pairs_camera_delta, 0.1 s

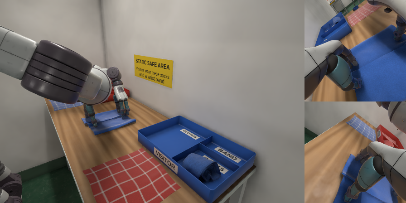R -359 106 976, -3 92 39, -59 -33 74, 110, tips 21 -7 154, 30 123 155, 6 124 155. L -198 69 1055, -1 94 35, -59 -29 76, 44, tips 21 -26 153, 30 -90 155, 6 -91 154. Base. Camera 477, 1 -93 -36

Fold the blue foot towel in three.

R: position x=-2 y=+1 z=+2 rotation rx=+0.2 ry=-0.1 rz=+0.2 grip=-1 thumb thumb_x=+1 thumb_y=+1 thumb_z=+0 index index_x=+0 index_y=+1 index_z=+0 middle middle_x=+0 middle_y=+1 middle_z=+0 | L: position x=+0 y=+0 z=+0 grip=+1 thumb thumb_x=+0 thumb_y=+0 thumb_z=+0 index index_x=+0 index_y=+0 index_z=+0 middle middle_x=+0 middle_y=+0 middle_z=+0 | base forward=+0 left=+0 turn_left=+0.0
